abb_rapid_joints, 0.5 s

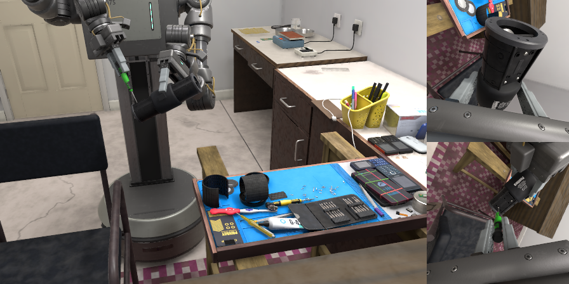R joints 120 18 -104 125 -58 -11 63, 497 -30 297, 43 34 -83, 58 60 55, 16. L joints 28 -3 -23 126 11 -104 -110, 571 98 233, 72 -24 -65, 50 -47 73, 69. Torso joints 662. Camera 1620 47 611, -88 15 -46, 18 98 -3
T_ROB_R: MoveAbsJ [119.9,18.3,-103.9,125.0,-58.3,-10.8,63.4], vmax, fine, tool0;
T_ROB_R: g_MoveTo 15.6;
T_ROB_L: MoveAbsJ [28.0,-3.0,-22.5,126.1,11.4,-103.8,-109.8], vmax, fine, tool0;
T_ROB_L: g_MoveTo 69.2;
Set_torso [662.0];

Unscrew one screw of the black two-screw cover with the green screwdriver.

T_ROB_R: MoveAbsJ [122.4,16.6,-106.9,124.2,-56.9,-8.8,-3.0], vmax, fine, tool0;
T_ROB_R: g_MoveTo 0.0;
T_ROB_L: MoveAbsJ [27.9,-3.9,-21.8,126.5,12.1,-104.1,-111.0], vmax, fine, tool0;
T_ROB_L: g_MoveTo 50.3;
